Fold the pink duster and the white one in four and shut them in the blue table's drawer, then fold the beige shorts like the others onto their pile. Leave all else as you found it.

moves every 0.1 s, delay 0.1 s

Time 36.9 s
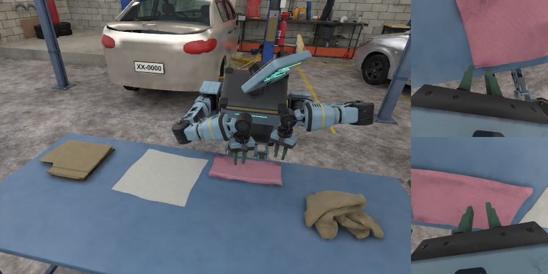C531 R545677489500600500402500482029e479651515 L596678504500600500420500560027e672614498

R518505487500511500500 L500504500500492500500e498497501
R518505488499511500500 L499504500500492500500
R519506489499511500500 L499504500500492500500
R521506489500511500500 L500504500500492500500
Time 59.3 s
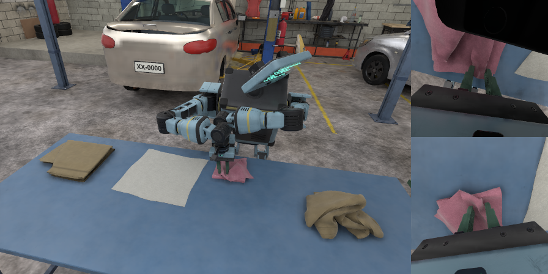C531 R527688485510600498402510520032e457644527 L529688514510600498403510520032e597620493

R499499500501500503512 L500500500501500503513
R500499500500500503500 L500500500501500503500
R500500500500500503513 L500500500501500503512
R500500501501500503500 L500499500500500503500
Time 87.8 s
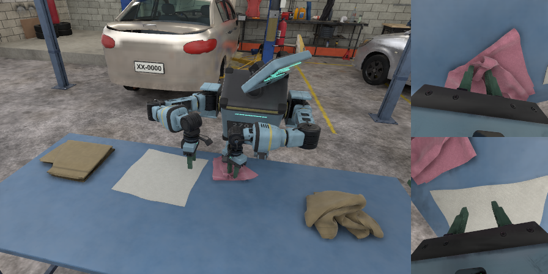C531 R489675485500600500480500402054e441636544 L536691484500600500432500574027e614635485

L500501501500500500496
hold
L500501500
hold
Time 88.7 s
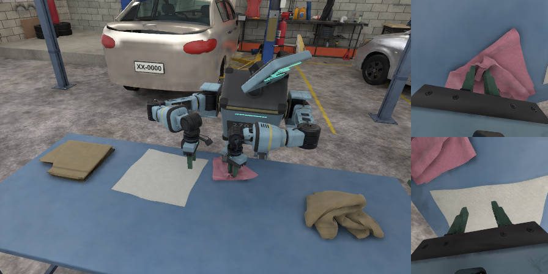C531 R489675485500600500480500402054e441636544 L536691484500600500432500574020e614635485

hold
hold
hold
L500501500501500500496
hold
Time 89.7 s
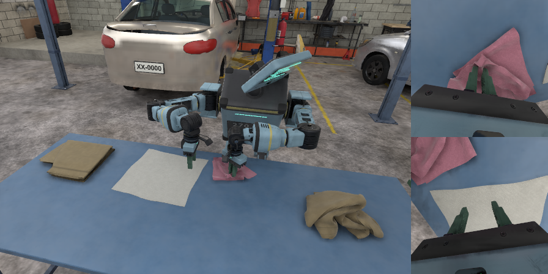C531 R489675485500600500480500402054e441636544 L536691484499600501433499574011e614635485

L500501499500500500495
L500501500500500499495
hold
L500501500500500500500
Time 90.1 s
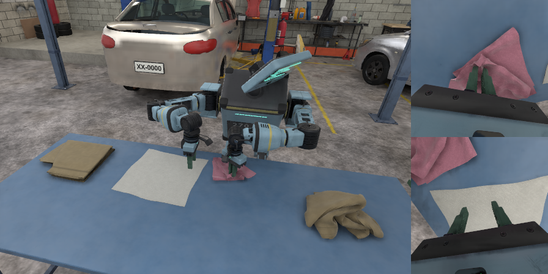C531 R489675485500600500480500402054e441636544 L536691484500600501433500574010e613635485

hold
hold
L501499499500501500500
L502496499500503500500
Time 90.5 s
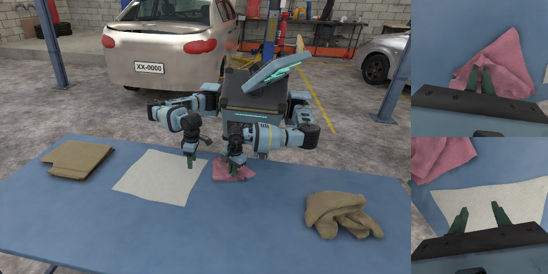C531 R489675485500600500480500402054e441636544 L536691484500600500433499574010e614635485

L503491498500505500500
L505487497500508500500
L506482496500511500500
L507480495500513500500
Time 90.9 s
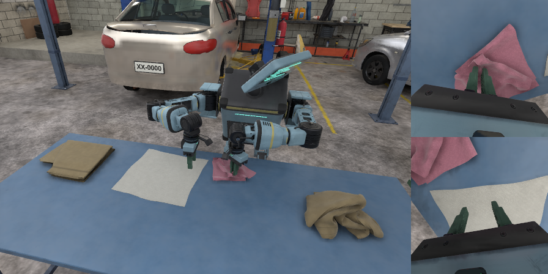C531 R489675485500600500480500402054e441636544 L538685483500600500442499582009e616633485

L509481494500514500500
L510483494500514500500
L512484494500514500500
L512485494500514500500
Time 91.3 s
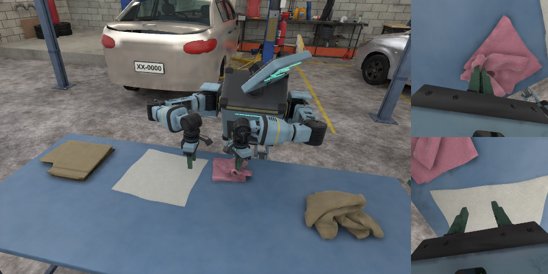C531 R489675485500600500480500402054e441636544 L542679481500600500459500591004e619631484

L512486493500515500500
L512486493500515500500e511492499
L513487494500514500500e512493499
L514488494500514499500e512495499
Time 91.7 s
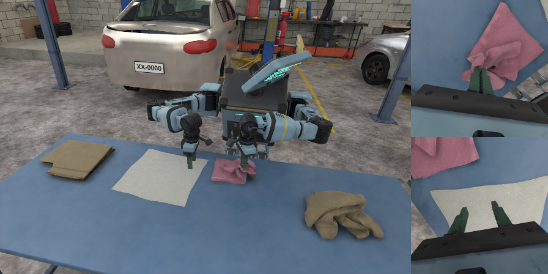C531 R489676485500600500480500402054e441636544 L548672478500600500480500598004e624628484

L515489493500515500500e512497499
L515490493500515500500e513497499
Re500499500 L516492493500514500500e514498499
L515493493500514500500e515497500
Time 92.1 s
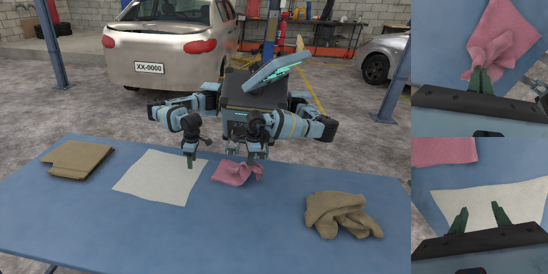C531 R489675485500600500480500402054e441635544 L555667476500600500504500600004e631626484

L514496495501512500500
L511496496501509500500
L507497497500506500500
L505499498500504499500
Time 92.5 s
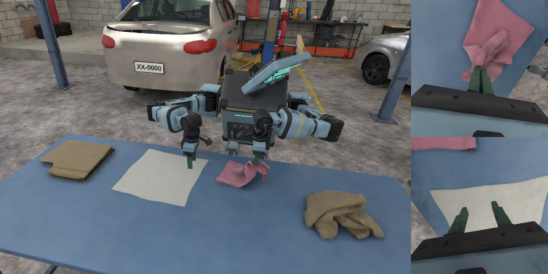C531 R489675485500600500480500402054e441636544 L560666474500600501518499598004e635626484

hold
hold
hold
hold
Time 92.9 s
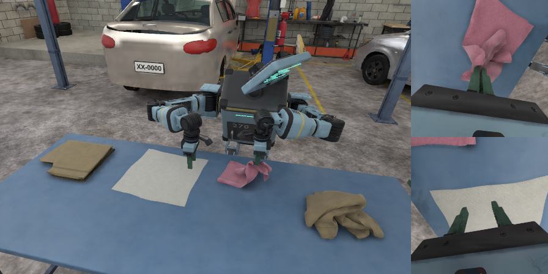C531 R489675485500600500480500402054e441636544 L561665474501600501520499598004e635626484

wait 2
R503500499
R506500498500501500500
R512500496500502500500
R517501494500503500500
R522502492500504500500
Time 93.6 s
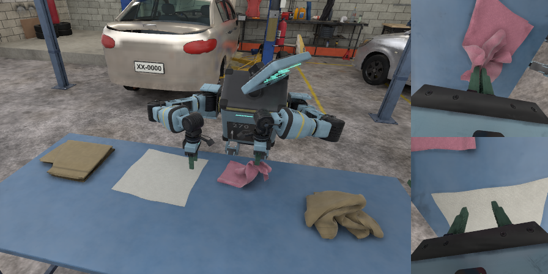C531 R493676484500600500478500402054e444636541 L561665474501600501520499598004e635626484

R525502491500505500497
R526503491500506500500
R526504491500506500500
R525506492500505500500
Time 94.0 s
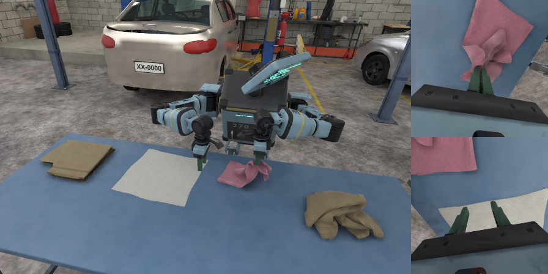C531 R502676481500600500471500404051e448636535 L561665474501600501520499598004e635626484

R524506492500505500497
R523507493500506500500
R522508493500506500500
R521509494500505500500
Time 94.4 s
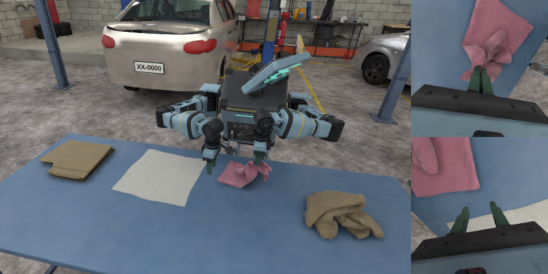C531 R513679478500600500463500407048e455637528 L561665474501600501520499598004e635626484

R520511495500503500500e513501489
R517516496499502500500
R514519496499501500500
R508520498
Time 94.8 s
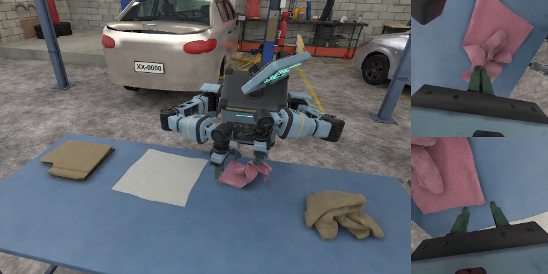C531 R522685476500600500458500409048e462640523 L561665474501600501520499598004e635626484

R502517499
R500512500
R500507500 L500500500
hold
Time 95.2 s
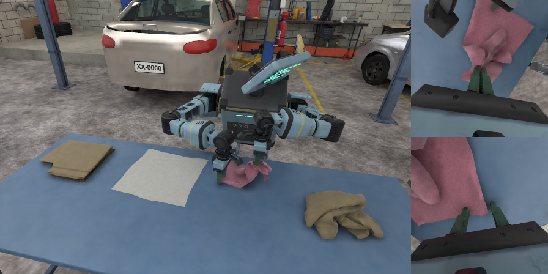C531 R524692476500600500458500409048e462642523 L561665474501600501520499598004e635626484

hold
R500503500500500500494
hold
hold
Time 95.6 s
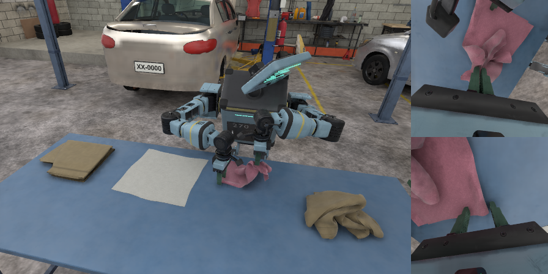C531 R524692476500600500458500409042e462642523 L561665474501600501520499598004e635626484

hold
R500502500500500500495
hold
hold
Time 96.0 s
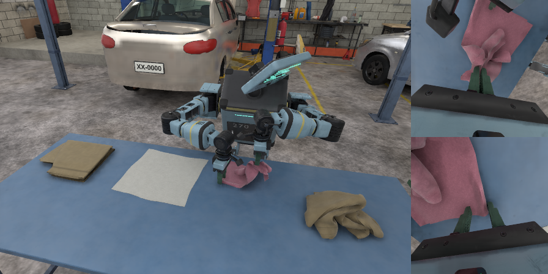C531 R524692476500600500458500409037e462642523 L561665474501600501520499598004e635626484

hold
R500502501500500501496
hold
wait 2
R500502500500500500496
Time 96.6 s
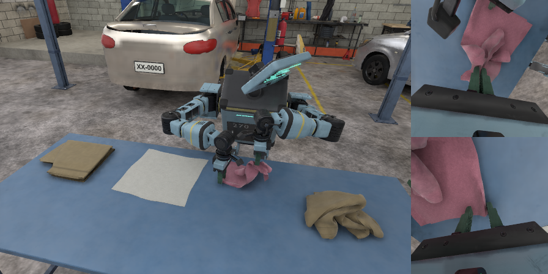C531 R524692476500600500458500409033e463642523 L561665474501600501520499598004e635626484

hold
hold
hold
R500502501500500500495
hold
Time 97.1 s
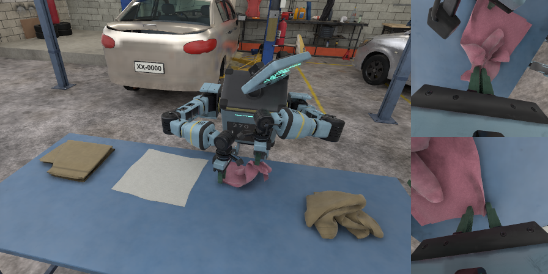C531 R524692476500600500458500409029e463642523 L561665474501600501520499598004e635626484

hold
hold
R499502500500500500496
hold
R500502500
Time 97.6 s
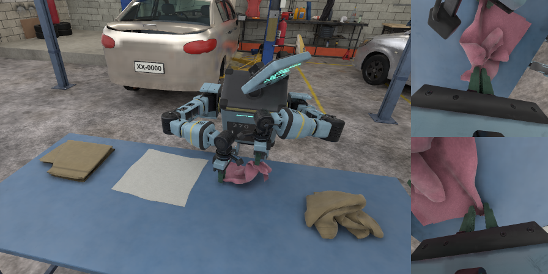C531 R524692477500600500458500409020e462642523 L561665474501600501520499598004e635626484

hold
R500502501500500500496
hold
hold
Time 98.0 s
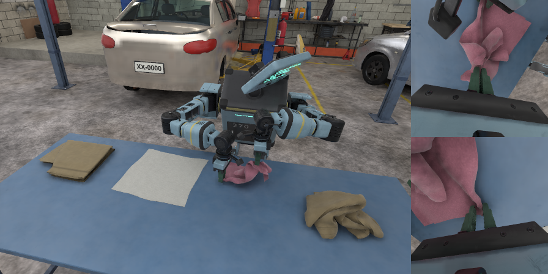C531 R524692477500600500458500409016e462642523 L561665474501600501520499598004e635626484

hold
R500502500500500500495
R500502501
hold
hold
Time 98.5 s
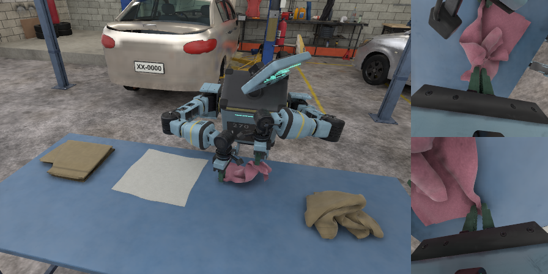C531 R524692477500600500458500409012e462642523 L561665474501600501520499598004e635626484

R500503500500499500494
R500503500500499500494
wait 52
R499500501 L501499499
R499497502500499500500 L501498499
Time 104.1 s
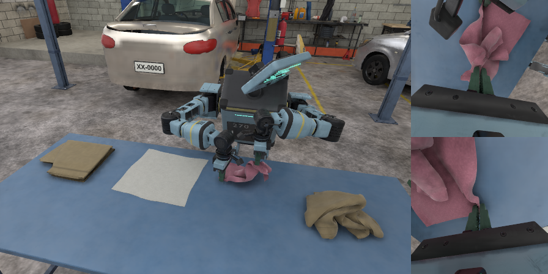C531 R524692477500600500459500409004e462642523 L561665474501600501520499598004e636626484

R499491502500498500500 L502496499
R499484502500497500500 L503493499
R499478503500495500500 L504490498
R498474504500494500500 L505489498
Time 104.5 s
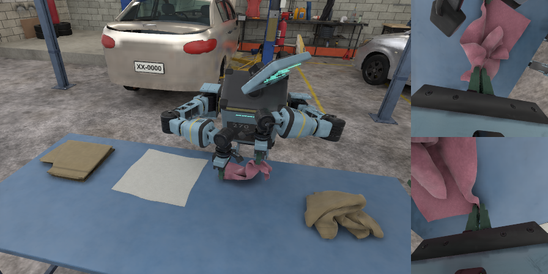C531 R524688478500600500461500408004e462641524 L562664473501600501520499598004e636625484

R497472503500494500500 L506488498e505492502
R497471503500495500500 L506488498e505488503
R497471503500495500500 L506488498e506486504
R497471503500496500500e501482502 L506488498e506487504
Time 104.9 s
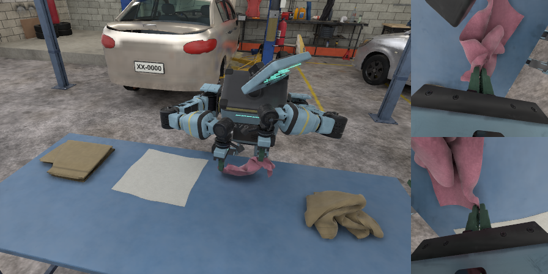C531 R522674479500600499470500405004e461634525 L564658473501600501520499598004e638620486

R496472503501497500500e500475504 L506488497e502493502
R496471502500497500500e500473506 L506487497e504494502
R496471502500497500500e501476506 L505488498e504494502
R495472503e501475507 L505488498e505493503
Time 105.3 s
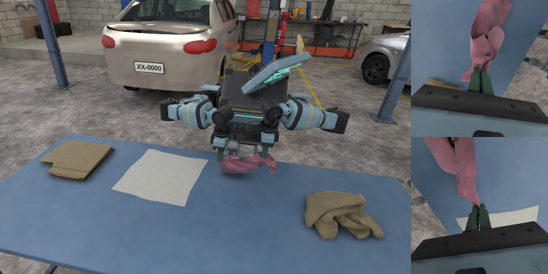C531 R521662480500600499475500403004e461623527 L567653472500600501520499598004e640617487

R495472503500498500500e501478507 L506488498500500500500
R495473502500497500500e502483505 L506488498
R496478501e502489503 L504490498
R497482501500498500500 L503493498
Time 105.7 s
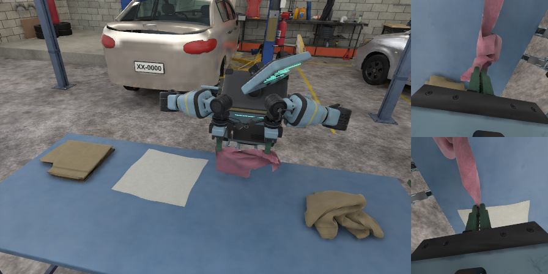C531 R519650481500600500478500402004e461616529 L569648471500600500520499598004e641614488

R497487501 L503495498
R498492501 L502497499
hold
hold
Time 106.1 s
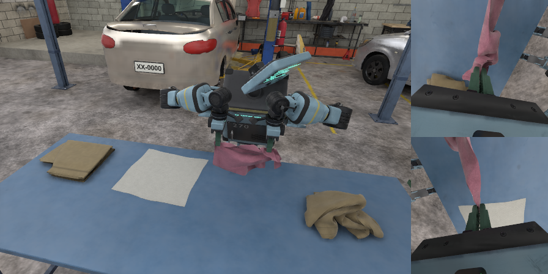C531 R518646482500600500480500402004e462614530 L570646470500600501520499598004e642614488

hold
hold
hold
hold
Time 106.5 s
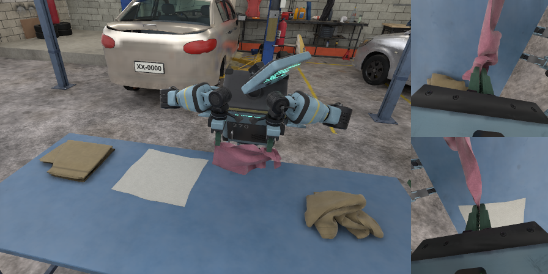C531 R518646482500600500480500402004e462614530 L570646470500600501520499598004e642614488

hold
hold
hold
hold
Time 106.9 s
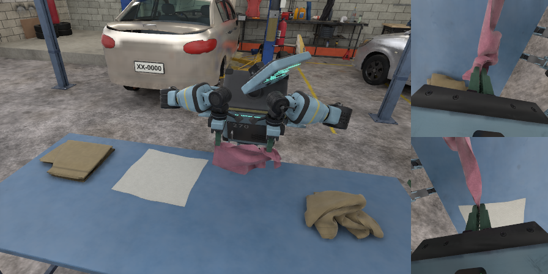C531 R518646482500600500480500402004e462614530 L570646470500600501520499598004e642614488

hold
hold
hold
hold
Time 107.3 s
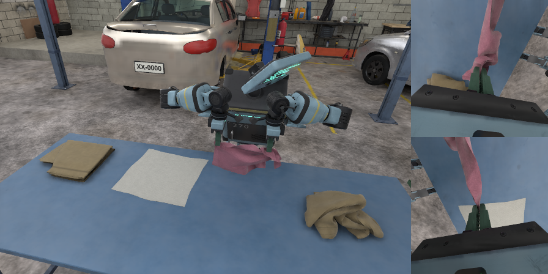C531 R518646482500600500480500402004e462614530 L570646470500600501520499598004e642614488

hold
hold
hold
L502500500
L503500499
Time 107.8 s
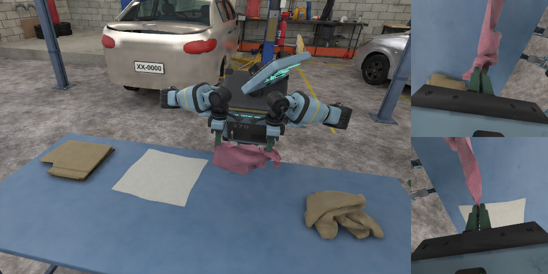C531 R518646482500600500480500402004e462614530 L570646470500600501520499598004e642614488

L505500499
L507500498e506496502
L509500498e510493504
L511499497e512494504
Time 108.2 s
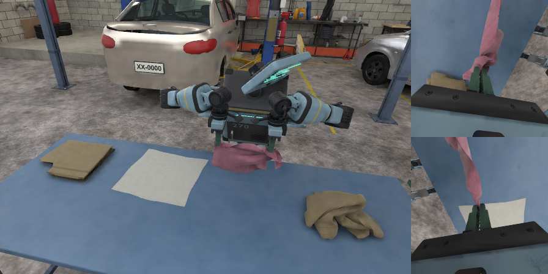C531 R518646482501600500480500402004e462614530 L573646470500600501520499598004e645612489

L511500497e510498502
L511500497e510499502
L512500496
L512500496
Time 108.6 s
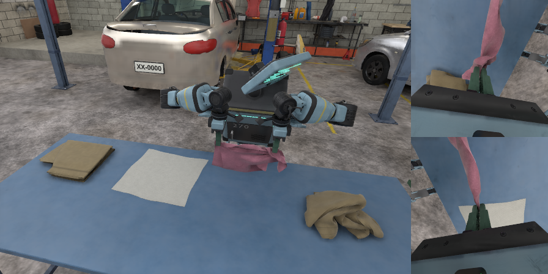C531 R518646482501600500480500402004e462614530 L577646469500600501520500598004e648612490

L511500497
L509500498
R499500500500500501495 L505500498
L504500499
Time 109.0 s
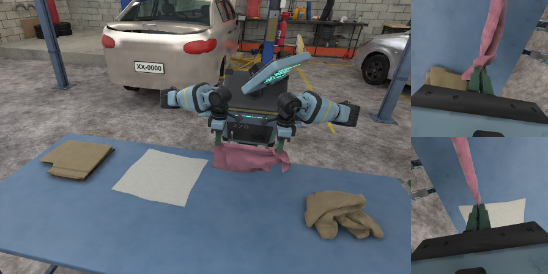C531 R518646482500600500480500402003e462614530 L581645468500600501520499598004e651612490

hold
hold
hold
hold
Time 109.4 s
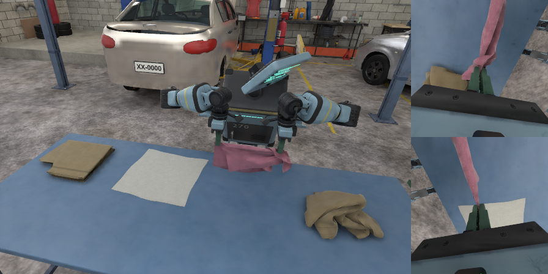C531 R518646482500600500480500402003e462614530 L581645468500600501520499598004e652613491

hold
hold
hold
hold
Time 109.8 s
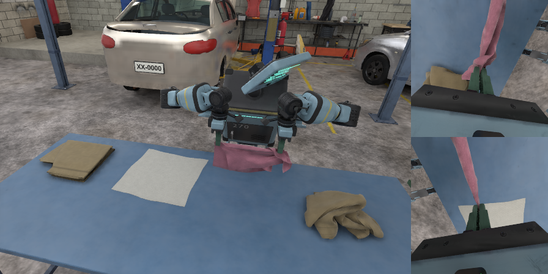C531 R518646482500600500480500402003e462614530 L581645468500600501520499598004e652613491

hold
hold
hold
hold
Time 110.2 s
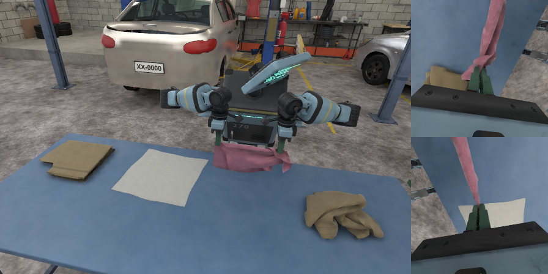C531 R518646482500600500480500402003e462614530 L581645468500600501520499598004e652613491

hold
hold
hold
hold
hold
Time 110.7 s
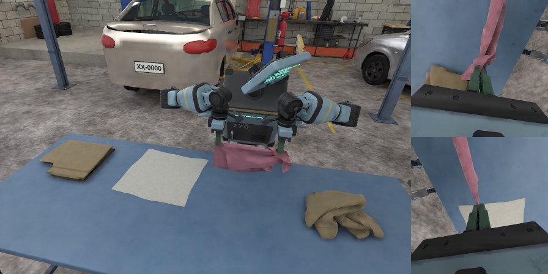C531 R518646482500600500480500402003e462614530 L581645468500600501520499598004e652613491

hold
hold
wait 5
R500500503 L501501502
R501501507 L502502505
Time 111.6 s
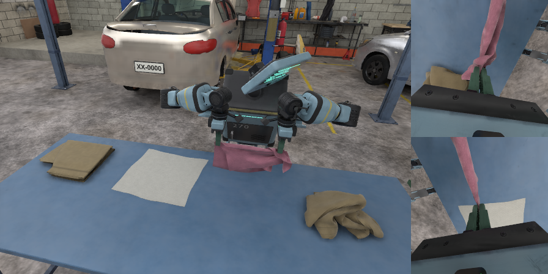C531 R518646482500600500480500402003e462614530 L581645468500600501520499598004e652613491

R502502512 L503503511
R503504516 L504504516
R504505518 L504505519
R504505519501500500500 L504505519
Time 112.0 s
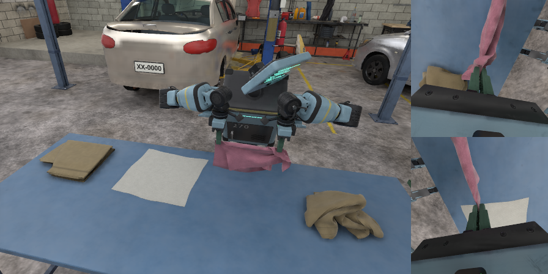C531 R519647486500600499480499402003e460614531 L582647473500600501520499598004e654613491

R504505519 L504504518
R504504518 L504504517
R503503514 L503503514e505498502
R502502509 L502502509e504497502
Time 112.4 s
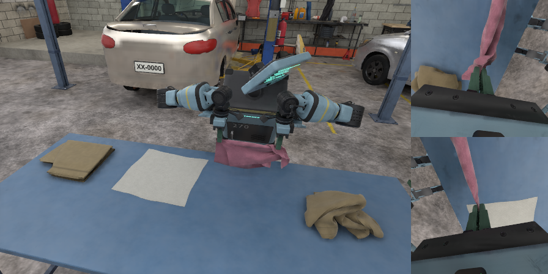C531 R520649494500600500480500402003e457615533 L583649481500600500520500598004e657614492

R501503503 L501503503
R500505499 L500506499
R498510495 L499510495
R498514493 L498513493
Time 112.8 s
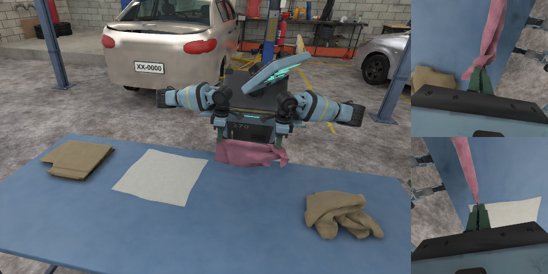C531 R521650496500600500480500402003e456616533 L583650483500600501520499598004e658613492

R497518491 L498517491
R496521488 L497520488
R495522486 L497522486
R496522485e500508497 L497522485
